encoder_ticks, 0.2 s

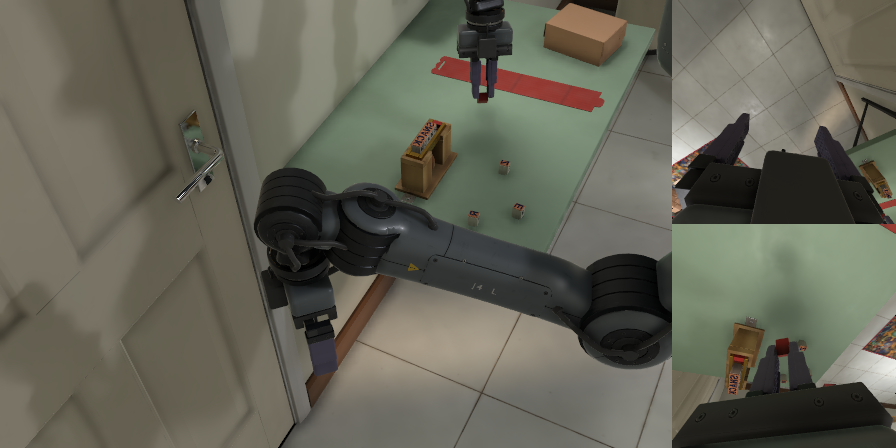R joints -30 115 -63 113 12 10 28, 116 -539 932, 7 23 -97, -96 28 -1, 17. L joints 37 -15 -25 73 10 -112 20, 564 -14 1054, 0 0 -100, 0 -100 0, 94. Torso joints 557. Base. Camera 616 544 1806, -12 -69 -72, -96 26 -9
1711,3354,1331,3337,2179,2167,2361,17,2466,1877,1766,2875,2157,773,2271,94,557,0,0,2048

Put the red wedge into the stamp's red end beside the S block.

1789,3274,1277,3219,2294,2359,2524,0,2465,1878,1766,2875,2157,773,2271,94,557,0,0,2048
